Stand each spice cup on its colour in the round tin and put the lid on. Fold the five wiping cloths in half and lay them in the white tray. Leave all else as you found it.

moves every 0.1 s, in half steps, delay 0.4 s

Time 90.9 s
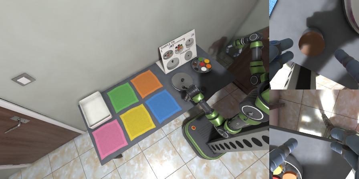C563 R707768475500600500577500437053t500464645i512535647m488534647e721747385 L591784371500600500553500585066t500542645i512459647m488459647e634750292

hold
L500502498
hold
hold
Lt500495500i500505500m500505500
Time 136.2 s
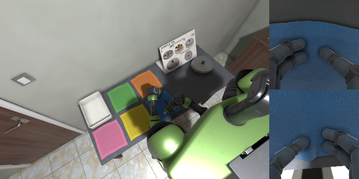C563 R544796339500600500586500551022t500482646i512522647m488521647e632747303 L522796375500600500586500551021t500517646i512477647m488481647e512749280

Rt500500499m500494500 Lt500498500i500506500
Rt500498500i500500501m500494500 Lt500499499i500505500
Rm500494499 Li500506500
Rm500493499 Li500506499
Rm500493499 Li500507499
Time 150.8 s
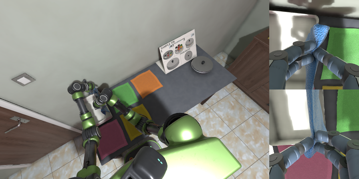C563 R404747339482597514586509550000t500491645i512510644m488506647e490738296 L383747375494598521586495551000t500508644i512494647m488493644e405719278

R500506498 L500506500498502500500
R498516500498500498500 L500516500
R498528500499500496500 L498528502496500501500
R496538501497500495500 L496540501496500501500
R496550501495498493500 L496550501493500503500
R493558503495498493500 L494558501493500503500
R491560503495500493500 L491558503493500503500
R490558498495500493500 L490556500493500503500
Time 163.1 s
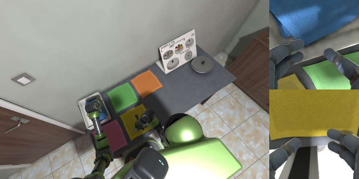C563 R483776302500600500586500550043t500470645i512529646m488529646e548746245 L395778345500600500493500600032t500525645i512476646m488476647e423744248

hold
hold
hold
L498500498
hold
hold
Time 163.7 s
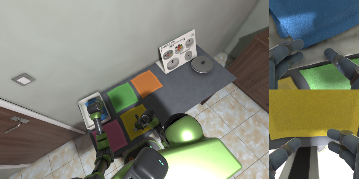C563 R483776302500600500586500550043t500470645i512529646m488529646e548746245 L395782345500600500489500599032t500525645i512476646m488476647e423744247

hold
L491502492
L480508487
L467516480
L457520475
L454522472
L454522472
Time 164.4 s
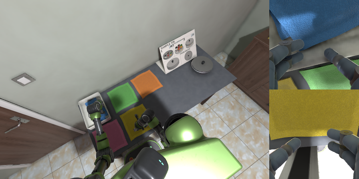C563 R483776302500600500586500550043t500470645i512529646m488529646e548746245 L394782344500600500489500599032t500525645i512476646m488476647e423744247

L463522478
L474522484
L485522490
L493520493
L497520495
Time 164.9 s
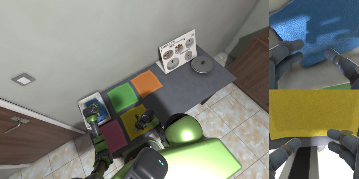C563 R483776302500600500586500550043t500470645i512529646m488529646e548746245 L385787340500600500489500599032t500525645i512476646m488476647e421745244

L500520498
L500520498
L500518498
L500512498
hold
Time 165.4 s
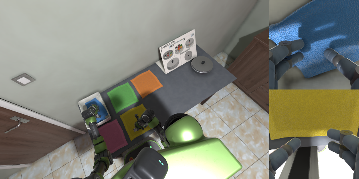C563 R483776302500600500586500550043t500470645i512529646m488529646e548746245 L382792338500600500489500599032t500525645i512476646m488476647e421745243

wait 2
L501500496500502500500t500501500
L499500494500504500500
L495500491
L493500491500506500500i500499501m500499500
L493500491500506500500
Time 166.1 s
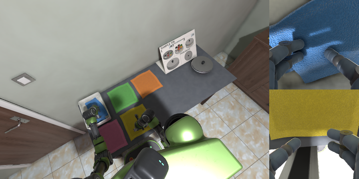C563 R483776302500600500586500550043t500470645i512529646m488529646e548746245 L382794338500600500489500599032t500525645i512476646m488476647e421746242

L494500489500506500500
L494500489500506500500
L492500489500506500500
L493500491500506500500
L495500493m500499500
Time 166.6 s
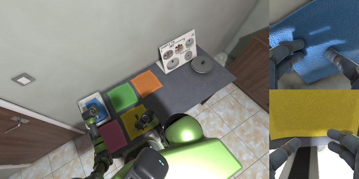C563 R483776302500600500586500550043t500470645i512529646m488529646e548746245 L381794337500600500493500600033t500526645i512476647m488476646e420746242

Lt500499500
hold
hold
L500490498t500500501
L502480498t500500501
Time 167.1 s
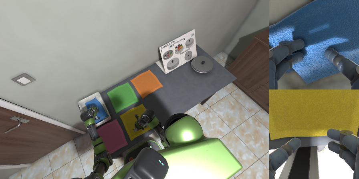C563 R483776302500600500586500550043t500470645i512529646m488529646e548746245 L380794335500600500496500600033t500526645i512476647m488476646e420746241

L506472501i500499500
L513468506
L524476514500496500500t500500499
L537486520500494500500i500500499
L543496525500492500500
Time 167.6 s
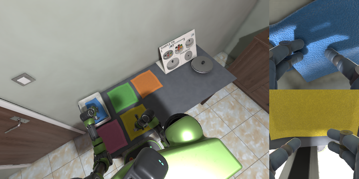C563 R483776302500600500586500550043t500470645i512529646m488529646e548746245 L380792335500600500496500600033t500526646i512475647m488475646e420746241

L545500525500492500500
L539504522502492500500
L534506518502494500500
L523512510
L514516504500498500500
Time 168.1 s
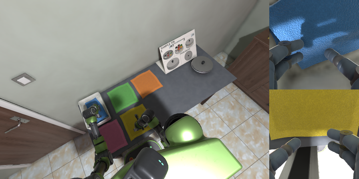C563 R483776302500600500586500550043t500470645i512529646m488529646e548746245 L387789339500600500492500600033t500526645i512475646m488475646e422745243

L506518501
L502518500
L500518498
L500518498
hold
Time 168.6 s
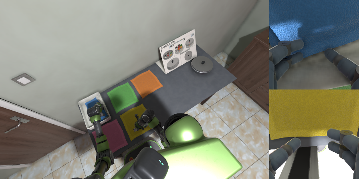C563 R483776302500600500586500550043t500470645i512529646m488529646e548746245 L392792342500600500489500599033t500526645i512475646m488475646e423745244

hold
Li500500501
hold
Lm500501500
hold
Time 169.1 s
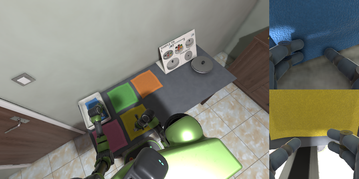C563 R483776302500600500586500550043t500470645i512529646m488529646e548746245 L392795342500600500489500599033t500526645i512475646m488475646e423746243

Lt500496500i500505500m500504500
Lm500504500
Lt500496500i500505500m500504500
Lt500496500i500505500m500504500
Lt500496500i500505500m500504500
Lt500496500i500505500m500504500
Lt500496500i500505500m500504500
Lt500495500i500504500m500504500
Li500504500m500504500
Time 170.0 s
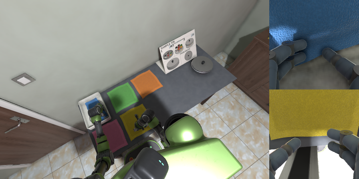C563 R483776302500600500586500550043t500470645i512529646m488529646e548746245 L392795342500600500489500599022t500520645i512481646m488481646e423745243

Lt500495500i500504500m500504500
Lt500495500i500504500m500505500
Lt500495500i500504500
Lt500495500i500504500m500505500
Lt500495500i500504500m500505500
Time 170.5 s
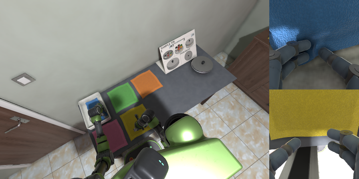C563 R483776302500600500586500550043t500470645i512529646m488529646e548746245 L392795342500600500489500599011t500514645i512487646m488486646e423746243

Lt500495500i500504500m500505500
Lt500495500i500505500m500505500
Lt500494500i500505500m500506500
L500502498t500498499i500506500m500507499
Li500507499m500508498
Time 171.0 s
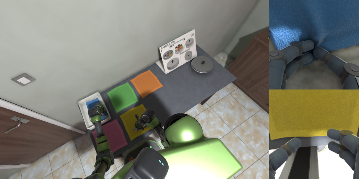C563 R483776302500600500586500550043t500470645i512529646m488529646e548746245 L392795342500600500489500599000t500509646i512491647m488491647e423746243

Lt500493497i500504498m500506497
Lt500489496i500505497m500507496
Lt500486494i500506496m500509495
hold
Lm500510496
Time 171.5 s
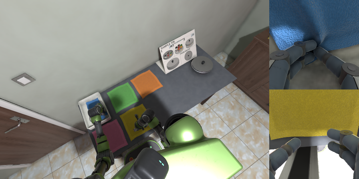C563 R483776302500600500586500550043t500470645i512529646m488529646e548746245 L392795342500600500489500599000t500509647i512496648m488494648e423745243

hold
Lt500491496
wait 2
L500498498t500487494i500509496m500511495
L500494498t500484492i500512495m500514494
L500488498m500514493
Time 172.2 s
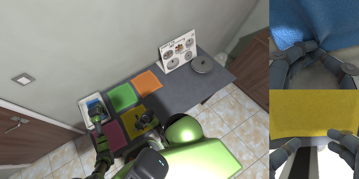C563 R483776302500600500586500550043t500470645i512529646m488529646e548746245 L392795342500600500489500599000t500503645i512496646m488496647e423746243

L499484496t500485492
L497480493
L497478491
L498476489
L498476489i500512494m500512494
L497484491
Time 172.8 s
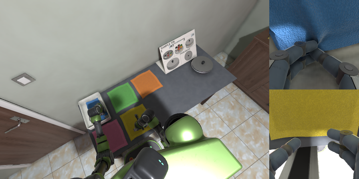C563 R483776302500600500586500550043t500470645i512529646m488529646e548746245 L392793342500600500489500599000t500501645i512497646m488497647e423746243

L499490496
Lt500504501i500499501m500499500
hold
Li500499500
Lt500499499i500502499m500502499
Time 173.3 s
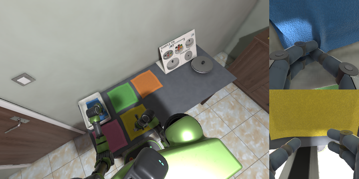C563 R483776302500600500586500550043t500470645i512529646m488529646e548746245 L391789340500600500489500599000t500501645i512497646m488497647e423746242

Li500501499m500501499
hold
Lm500501499
Lt500498499i500502499m500502499
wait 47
L500498498
L498490502t500502500i500498500m500498500
L497484504t500515501i500486501m500486501
L495478505t500522501i500476501m500476501
L497476506t500526500i500474500m500474500
L497476506t500519500i500481500m500481500
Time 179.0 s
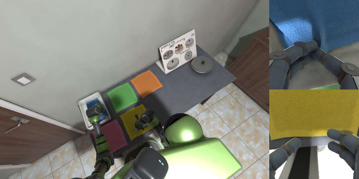C563 R483776302500600500586500550043t500470645i512529646m488529646e548746245 L391789340500600500489500599000t500504645i512496646m488496646e423746242

L497480504
L498486502
hold
hold
hold
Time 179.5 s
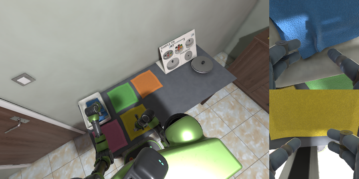C563 R483776302500600500586500550043t500470645i512529646m488529646e548746245 L390784341500600500489500599047t500533646i512469647m488469647e422745244

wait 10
L499498496 B500499500
hold
L497498493 B501497500
L495500491 B502496500
L493500491 B502495500
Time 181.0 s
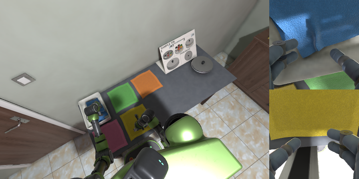C563 R483776302500600500586500550043t500470645i512529646m488529646e548746245 L390783342500600500489500599051t500535646i512466647m488466647e422745245

L494500489 B502495500
L492498487 B502494500
L490498484 B502493500
L487498482 B503492501
L487498482 B503492501
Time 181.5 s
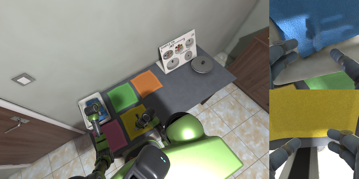C563 R484776303500600500586500550043t500470645i512529646m488529646e549746246 L390783342500600500489500599052t500535646i512466647m488466647e423745246

L485500481 B503491500
L483500479 B504490500
L481498477 B504489500
L481498477 B504489500
L480498474 B504488500
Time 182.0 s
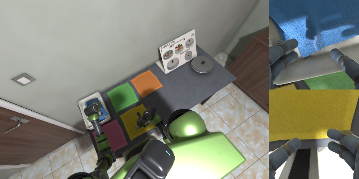C563 R487776307500600500586500551043t500470645i512529646m488529646e552746250 L390783342500600500489500599052t500535646i512466647m488466647e426746247

L480498472 B504487501
L478500470 B505487501
L478498470 B505487500
L477498470 B505486500
L475500470 B505485500
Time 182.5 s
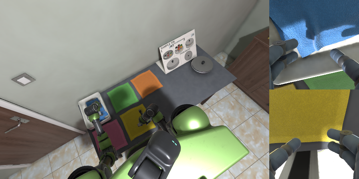C563 R491776311500600500586500551043t500470645i512529646m488529646e556746255 L390783342500600500489500599052t500535646i512466647m488466647e429746249

L475500468 B505485500
L475498468 B505485501
L475498466 B506485501
L473498465 B506484500
L471500465 B506484500
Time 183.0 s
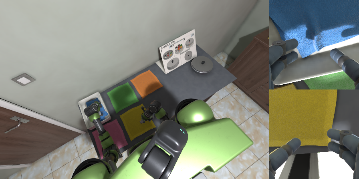C563 R496776318500600500586500551043t500470645i512529646m488529646e562746262 L390783342500600500489500599052t500535646i512466647m488466647e435748252

L473498465 B506484501
L473498465 B506484501
L473498465 B505483500
L473498465 B505484500
L473498465 B506484500
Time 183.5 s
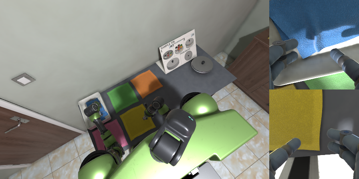C563 R501776325500600500586500551043t500470645i512529646m488529646e567746268 L389783342500600500489500599052t500535646i512466647m488466647e439748255

L471500465 B506484500
L471500467 B506484501
L473500465 B506484501
L475498466 B505484500
L475498466 B505485500
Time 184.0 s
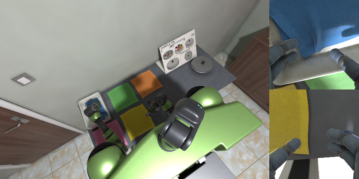C563 R508776333500600500586500551043t500470645i512529646m488529646e574746277 L389783341500600500489500599052t500535646i512466647m488466647e446749260

L477498468 B505485501
L475500468 B505486501
L477500470 B505486500
L477498470 B505486500
L478498472 B505487500
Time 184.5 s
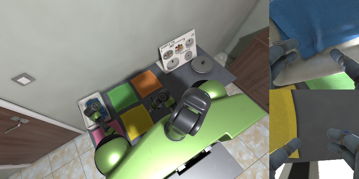C563 R513776339500600500586500551043t500470645i512529646m488529646e579746282 L389783341500600500488500599052t500535646i512466647m488466647e450749264

L480498472 B505488500
L480498472 B504488500
L480500474 B504489501
L481498477 B504490501
L483498479 B503490500
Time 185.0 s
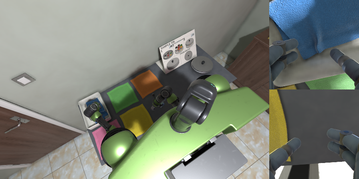C563 R518776345500600500586500551043t500470645i512529646m488529646e584746289 L389783341500600500488500599052t500535646i512466647m488466647e455749269

L483498479 B503490500
L487498480 B503491500
L489498482 B503493500
L490500484 B502494500
L490500486 B502494500
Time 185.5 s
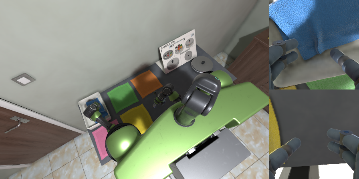C563 R522776350500600500586500551043t500470645i512529646m488529646e588746294 L388783340500600500488500599052t500535646i512466647m488466647e458749273

L490500486 B502494500
L494498489 B502496500
L495498493 B501497500
L495498493 B501497500
hold
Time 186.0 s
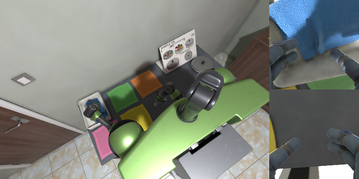C563 R525776353500600500586500551043t500470645i512529646m488529646e591746297 L388783340500600500488500599052t500535646i512466647m488466647e460749276

hold
hold
L502500500500496500500t500498500i500502500m500502500
L504502501500492500500t500496499i500503499m500503499
L506504503500488500500t500498500i500502500m500502500
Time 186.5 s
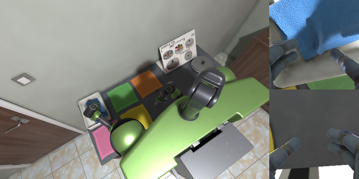C563 R526776354500600500586500551043t500470645i512529646m488529646e592746298 L388783340500600500488500599052t500535646i512466647m488466647e460749277

L507504505500484500500i500501500m500501500
L507504505500482500500
L507506505500482500500
L508506503502482500500
L508506503502482500500
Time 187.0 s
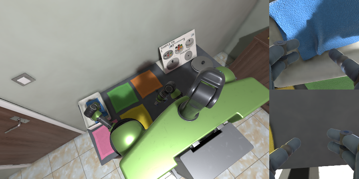C563 R526776354500600500586500551043t500470645i512529646m488529646e592746298 L388784340500600500483500599047t500532645i512468647m488468647e461749277

L507506505500482500500
L507506505500482502500
L509506506500482500500
L508504503500482500500
L508504503500482500500
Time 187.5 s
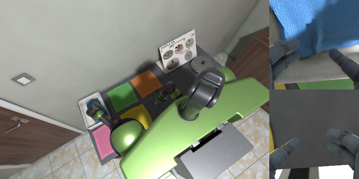C563 R526776354500600500586500551043t500470645i512529646m488529646e592746298 L390786342500600500469500595047t500533646i512468647m488468647e463749276

L507504505500482502500
L507506505500482502500
L505506505500482500500
L506506503500482500500
L506508503500482500500
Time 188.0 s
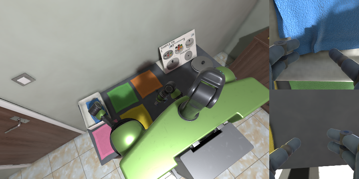C563 R526776354500600500586500551043t500470645i512529646m488529646e592746298 L391787343500600500456500590047t500533646i512468647m488468647e465750275

L506510501
L506512501500492500500
L504516501
L502518500
L502518500
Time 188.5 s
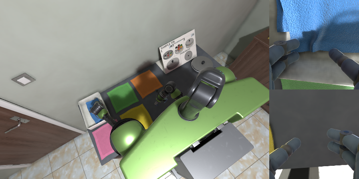C563 R526776354500600500586500551043t500470645i512529646m488529646e592746298 L392789344500600500445500583047t500533646i512468647m488468647e467750275

L502518498
L502518498
L500518498
hold
hold
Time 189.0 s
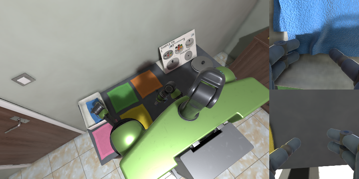C563 R526776354500600500586500551043t500470645i512529646m488529646e592746298 L392792344500600500444500583047t500533646i512468647m488468647e467750275

hold
L502502500t500495500i500504500m500505500
Li500505500
Lt500495500i500505500m500505500
Lt500495500i500505500m500505500
Lt500495500i500505500m500505500
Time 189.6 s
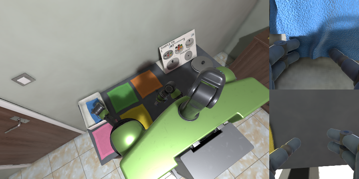C563 R526776354500600500586500551043t500470645i512529646m488529646e592746298 L392795344500600500444500583047t500533646i512469647m488468647e468750274

Lt500495500i500505500m500505500
Lt500495500i500505500m500505500
Lt500495500i500505500m500505500
Lt500494500i500505500m500505500
Lt500494500i500505500m500505500
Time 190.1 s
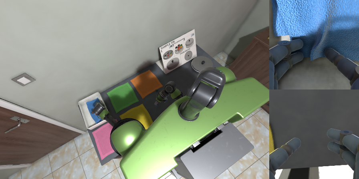C563 R526776354500600500586500551043t500470645i512529646m488529646e592746298 L393795344500600500444500583032t500525646i512475647m488476647e468750274

Lt500494500i500504500m500505500
Lt500494500i500504500m500505500
Lt500494500i500504500m500505500
Lt500494500i500504500m500505500
Lt500494500i500504501m500505500
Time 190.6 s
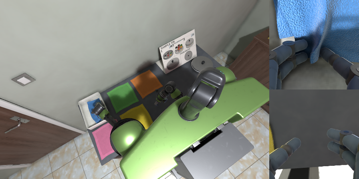C563 R526776354500600500586500551043t500470645i512529646m488529646e592746298 L393795344500600500444500583018t500517646i512481646m488483647e468750274

Lt500494500i500504501m500505500
Lt500493499i500505500m500506499
Lt500497499i500506499m500507499
L500502498i500507499m500507499
Lm500503499
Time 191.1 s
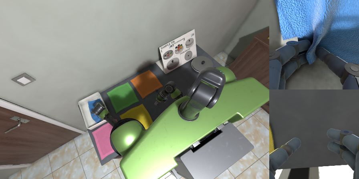C563 R526776354500600500586500551043t500470645i512529646m488529646e592746298 L392795344500600500444500583005t500509647i512486647m488489647e468750274

Li500507500
Lt500495498i500503499m500504498
Lt500492497i500505498m500507498
Lt500488495i500507496m500510496
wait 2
L500494498t500485493i500511496m500513495
L499486496t500482490i500513494m500515493
L499478496t500482490
L497474495t500482491i500513494
L497472495
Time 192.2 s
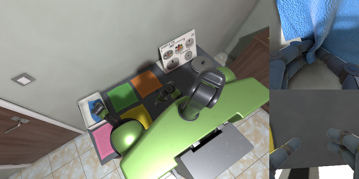C563 R526776354500600500586500551043t500470645i512529646m488529646e592746298 L392795344500600500444500583001t500509646i512490647m488492647e468750274

L495472495
L491472492500502500500
L487470490500504500500
L484470487500506500500
L482470487500506500500
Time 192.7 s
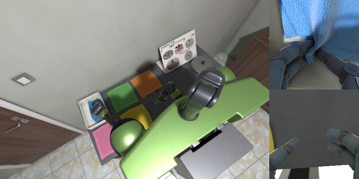C563 R526776354500600500586500551043t500470645i512529646m488529646e592746298 L392791344500600500444500583000t500508646i512491646m488492647e467750275

L482470487500506500500
L480472485500506500500
L478476484500506500500
L477480482500506500500
L477484482500506500500
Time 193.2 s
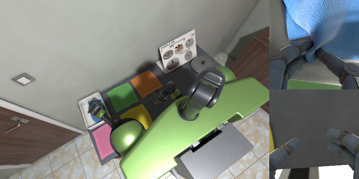C563 R526776354500600500586500551043t500470645i512529646m488529646e592746298 L389785342500600500446500584000t500508646i512491646m488492647e465750276

L480486485
L487492490
hold
hold
hold
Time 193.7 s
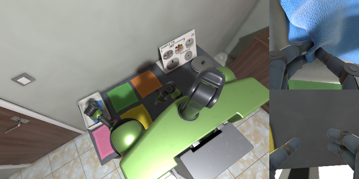C563 R526776354500600500586500551043t500470645i512529646m488529646e592746298 L383780338500600500450500587000t500508646i512491646m488492647e460749277

hold
hold
L502498500
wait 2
L505508495500498500500
L506516491500494500500
L508526487500490500500
L508528487500488500500
